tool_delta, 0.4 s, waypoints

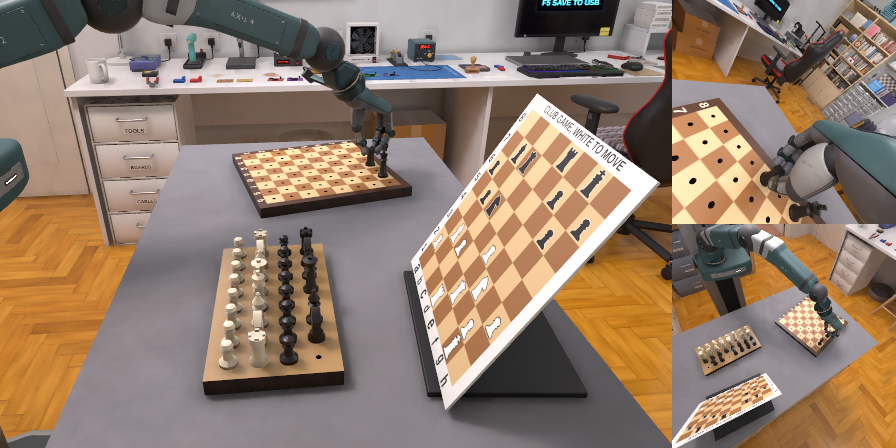R 71 365 1047, 0 100 0, 88 0 47, 11, tips 14 34 124, 24 60 125, 6 59 125. Camera 1274, 0 46 89, 100 0 0

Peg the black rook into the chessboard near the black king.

R500500501500500500514t501493500i500506500m500507500
